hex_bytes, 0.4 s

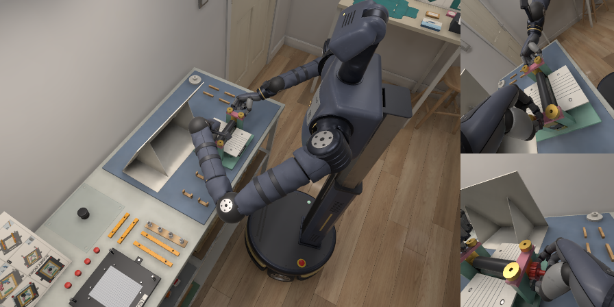R 71 1095 978, -38 64 -67, -87 0 50, 16, tips 10 27 123, 14 71 125, 6 45 63, -10 43 56, -22 42 51. L -32 1051 803, -1 100 1, -33 0 -94, 0, tips 14 -39 123, 18 -49 122, 7 -45 63, -10 -43 56, -22 -42 51. Base. Camera 1194, 3 82 57, 100 -4 0

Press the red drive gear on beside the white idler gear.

800800800800800800D177B25CC904794A3290A800800800800800800800800800800800800800800800E1A7E795A8487E46C584980180C84880482385B80380F82C800800800
